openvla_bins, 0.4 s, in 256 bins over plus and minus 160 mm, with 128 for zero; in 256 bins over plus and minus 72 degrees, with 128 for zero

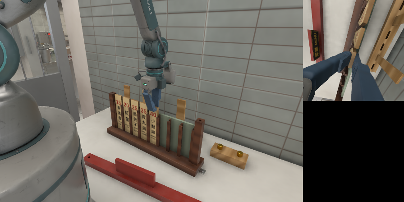R 13 32 737, 1 91 42, 60 -34 73, 8. Base. Camera 534, 0 -92 -40

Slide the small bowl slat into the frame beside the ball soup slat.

128 128 129 128 128 128 66 128 128 128
